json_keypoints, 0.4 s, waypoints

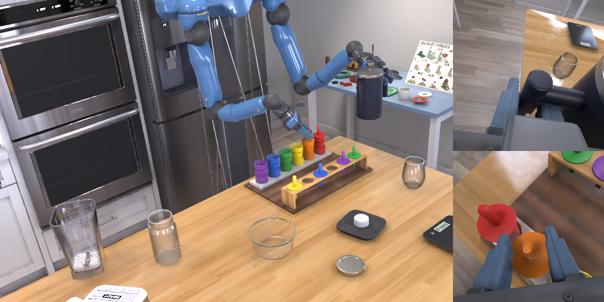R 492 67 138, 36 57 -74, 85 -53 0, 40. L 598 410 320, 88 4 -47, 7 -100 5, 24. Base. Camera 2049 -1092 1049, -81 39 -44, 48 87 -11
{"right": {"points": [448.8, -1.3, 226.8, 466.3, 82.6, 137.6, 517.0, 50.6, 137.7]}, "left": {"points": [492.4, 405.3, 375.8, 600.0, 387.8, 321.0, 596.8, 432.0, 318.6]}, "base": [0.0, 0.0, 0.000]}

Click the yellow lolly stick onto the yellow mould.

{"right": {"points": [456.9, -10.9, 265.3, 474.6, 73.1, 176.2, 525.3, 41.1, 176.3]}, "left": {"points": [490.5, 405.6, 378.0, 597.5, 398.9, 323.2, 596.1, 418.8, 321.6]}, "base": [0.1, -0.2, 0.000]}
